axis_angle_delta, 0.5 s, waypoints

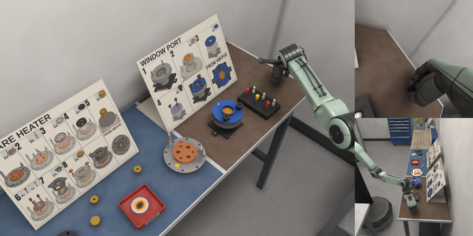R 769 -227 908, 0 0 -100, 63 -78 0, 19, tips 20 36 149, 31 74 150, 9 75 150, -13 48 80. Camera 90 686 1899, 55 -34 -76, -53 -85 0

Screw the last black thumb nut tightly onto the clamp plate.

position: 0.0 0.0 -0.2; rotation: -0.01 0.24 -0.97 0.9; gripper: 0.2; thumb: 0.1 1.1 -0.3; index: -0.1 -0.5 -0.2; middle: -0.1 -0.5 -0.3; ring: 0.0 0.0 -0.5
